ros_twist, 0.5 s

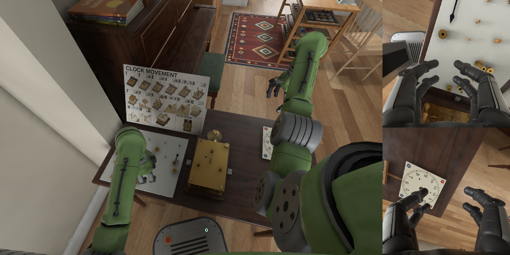R 520 -500 204, 0 0 -100, 100 0 0, 69, tips 18 -43 146, 18 43 147, -18 43 147, -18 -43 147. L 371 102 78, 0 0 -100, 100 -7 0, 29, tips 18 22 146, 18 -23 146, -18 -23 147, -18 22 146. Base. Camera 103 -17 748, 55 -12 -82, -21 -98 0

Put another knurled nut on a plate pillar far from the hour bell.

right_twist: {linear: {x: 0.000, y: 0.000, z: 0.000}, angular: {x: 0.00, y: 0.00, z: 0.00}}
right_gripper: {position: 0.069}
right_thumb: {thumb_x: 0.000, thumb_y: 0.000, thumb_z: 0.000}
right_index: {index_x: 0.000, index_y: 0.000, index_z: 0.000}
right_middle: {middle_x: 0.000, middle_y: 0.000, middle_z: 0.000}
right_ring: {ring_x: 0.000, ring_y: 0.000, ring_z: 0.000}
left_twist: {linear: {x: -0.005, y: 0.098, z: -0.061}, angular: {x: 0.00, y: 0.00, z: 0.24}}
left_gripper: {position: 0.029}
left_thumb: {thumb_x: 0.000, thumb_y: 0.000, thumb_z: 0.000}
left_index: {index_x: 0.000, index_y: 0.000, index_z: 0.000}
left_middle: {middle_x: 0.000, middle_y: 0.000, middle_z: 0.000}
left_ring: {ring_x: 0.000, ring_y: 0.000, ring_z: 0.000}
cmd_vel: {linear: {x: 0.000, y: 0.000}, angular: {z: 0.000}}
